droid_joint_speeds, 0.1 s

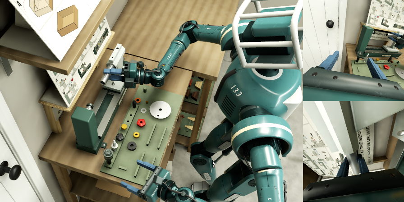R joints 47 44 -72 113 -34 -66 1, 578 -169 212, 100 -2 0, 0 0 -100, 26. L joints -30 80 4 131 -15 -10 -98, 445 257 196, 83 -49 -26, -51 -86 -1, 86. Torso joints 450. Base. Camera 406 776 1324, -1 -59 -80, -100 -3 4

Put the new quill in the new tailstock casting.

[-0.02, 0.07, 0.01, 0.04, 0.00, 0.03, 0.03, 1.00, 0.01, 0.00, -0.01, 0.00, 0.00, 0.00, 0.00, 0.22, 0.000, 0.000, 0.000, 0.00]
